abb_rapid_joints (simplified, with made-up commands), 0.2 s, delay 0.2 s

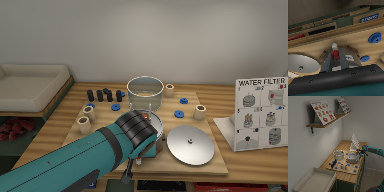R joints 58 -17 119 15 64 -48, 356 -377 90, 33 -9 -94, 26 97 0, 21. Camera 65 -326 573, 77 -19 -61, -23 -97 1
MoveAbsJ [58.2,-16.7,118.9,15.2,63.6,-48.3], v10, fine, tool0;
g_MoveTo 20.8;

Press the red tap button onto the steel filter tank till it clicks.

MoveAbsJ [58.3,-16.4,120.2,15.4,62.1,-48.8], v30, fine, tool0;
g_MoveTo 9.7;
